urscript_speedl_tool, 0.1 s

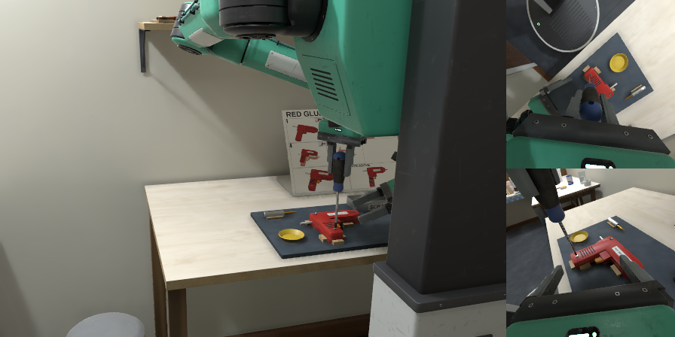R 289 477 1217, -88 47 6, 7 0 100, 110. L 220 356 1181, -1 100 3, -82 -2 57, 33. Base. Camera 562, 0 29 96, 100 -1 0

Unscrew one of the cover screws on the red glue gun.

speedl(in_tool([0.000, 0.000, 0.000, 0.00, 0.00, 0.00]), a=5) # right
rq_move(0) # right
speedl(in_tool([0.001, -0.001, 0.019, -0.01, 0.03, -1.00]), a=5) # left
rq_move(254) # left
set_base([0.000, 0.000, 0.00])
